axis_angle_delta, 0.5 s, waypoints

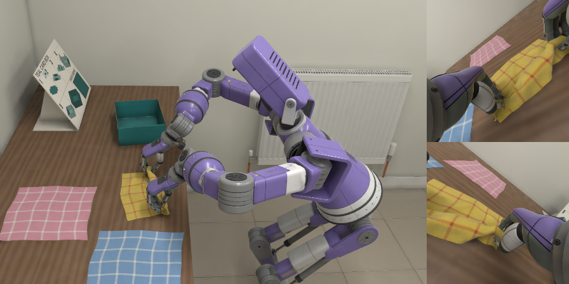R 589 -115 27, 2 0 -100, 100 0 2, 0, tips 18 49 119, 21 63 125, 4 58 125, -12 56 122. L 565 78 26, 2 0 -100, -100 0 -2, 0, tips 16 -34 124, 21 -48 125, 5 -46 125, -13 -47 122. Base. Camera 551 1277 1051, -11 -84 -54, -99 10 6

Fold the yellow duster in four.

right position: -2.9 -0.1 -0.3; rotation: -0.67 0.36 -0.65 0.2; thumb: 0.0 1.6 -0.8; index: -0.1 -1.7 -0.6; middle: 0.1 -0.8 -0.4
left position: -2.9 0.0 -0.4; rotation: -0.30 0.95 0.00 0.6; thumb: 0.3 -3.2 -1.5; index: -0.2 1.9 -0.9; middle: 0.0 0.9 -0.5; ring: 0.0 -0.1 0.0
base: 0.0 0.0 0.0
